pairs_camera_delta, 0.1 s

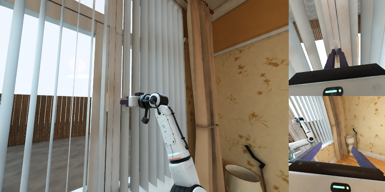R 397 173 -236, 14 24 96, 92 34 -21, 128. L -122 38 573, -70 7 71, -72 -6 -69, 16. Camera 1334, 0 -100 9

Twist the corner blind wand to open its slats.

R: position x=+0 y=+0 z=+0 | L: position x=+0 y=+1 z=+0 rotation rx=+0.0 ry=-9.0 rz=+1.3 grip=-16
